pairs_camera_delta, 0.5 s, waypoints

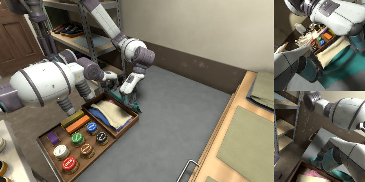R -163 -7 807, -4 72 70, 67 -50 55, 0, tips 22 50 152, 31 67 154, 7 65 154. L -30 63 719, 13 81 57, 66 -50 56, 0, tips 22 -49 151, 31 -67 154, 6 -65 153. Base. Camera 606, -2 -77 -64

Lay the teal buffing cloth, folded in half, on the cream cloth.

R: position x=-31 y=+33 z=-16 rotation rx=+2.1 ry=+3.6 rz=-3.8 thumb thumb_x=+2 thumb_y=+17 thumb_z=-6 index index_x=-2 index_y=-14 index_z=-6 middle middle_x=+0 middle_y=-5 middle_z=-3 | L: position x=-30 y=+32 z=-17 rotation rx=+4.4 ry=-0.5 rz=-0.2 thumb thumb_x=+2 thumb_y=-15 thumb_z=-6 index index_x=-1 index_y=+13 index_z=-5 middle middle_x=+0 middle_y=+4 middle_z=-2 | base forward=+0 left=+0 turn_left=+0.0
